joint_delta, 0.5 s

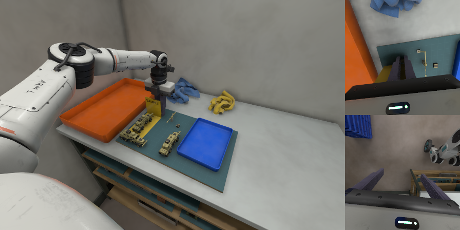R joints 118 15 69 99 -119 -98 -121, 171 -603 244, 0 0 -100, 0 100 0, 128. L joints 99 40 -119 51 -69 77 12, 592 408 23, 0 0 -100, 9 -100 0, 13. Torso joints 285. Base. Head 33 39. Camera 142 47 466, 65 43 -63, 55 -84 0

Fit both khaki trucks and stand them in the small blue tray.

L533498507501500538501487 B500500500
